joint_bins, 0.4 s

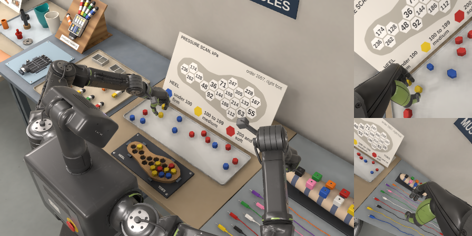R joints 109 73 -79 111 -90 93 -139, 423 -332 359, -18 3 -98, 98 -2 -18, 38, tips 15 21 124, 24 73 125, 6 73 125, -10 40 66, -21 39 59. L joints 85 51 -115 78 68 -28 40, 595 331 43, 0 -1 -100, -99 11 0, 19, tips 15 -23 124, 15 -71 125, 7 -43 74, -10 -40 66, -22 -39 60. Torso joints 468. Base. Camera -285 -708 1373, 48 51 -71, 70 -71 -4

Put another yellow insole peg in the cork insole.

128 128 128 128 128 128 128 100 128 128 128 128 128 128 128 128 128 128 128 128 128 128 128 121 125 128 121 129 135 124 37 128 126 128 128 132 127 128 128 128 128 128 128 128 128 128 128 128 128 128
